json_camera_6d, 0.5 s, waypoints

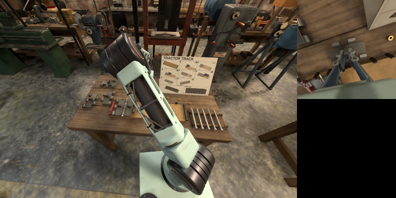R -15 -62 805, 0 65 76, 99 10 -9, 13. Base. Camera 640, 0 -64 -77
{"arm": {"position": [-0.015, -0.062, 0.805], "rotation": [0.132, -0.757, 0.640, 0.991, 0.099, -0.087], "gripper": 0.013}, "base": [0.000, 0.000, 0.000]}

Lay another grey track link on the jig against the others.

{"arm": {"position": [-0.027, -0.070, 0.747], "rotation": [0.434, -0.693, 0.576, 0.901, 0.334, -0.278], "gripper": 0.000}, "base": [0.000, 0.000, 0.000]}
